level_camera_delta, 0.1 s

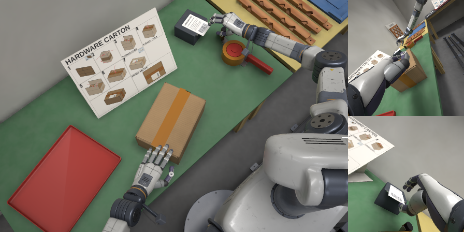R 176 1113 871, -60 71 37, -60 -71 38, 43, tips 15 18 124, 24 76 125, 6 76 126, -10 40 66, -21 39 60. L -58 1085 225, 16 93 33, -40 36 -84, 34, tips 55 -92 66, 26 -137 105, 5 -145 109, -17 -133 108, -41 -114 95. Base. Camera 2030, 0 93 38, 100 0 0

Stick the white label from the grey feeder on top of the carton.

R488513506500500500491t500504500i500496500m500495499r500500500l501500500 L500500500500500500499t501500500i500499499m501500500r500500500l500500500
